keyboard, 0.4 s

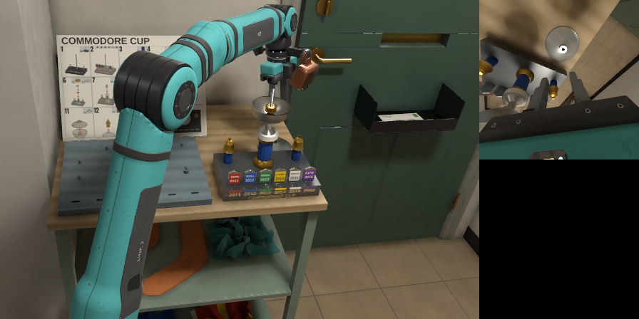R 167 644 1242, 14 99 -11, 61 0 79, 38. Camera 1590, 5 57 82, 100 -8 0

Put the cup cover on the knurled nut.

> d5 f76 w13 k1 q19 l3
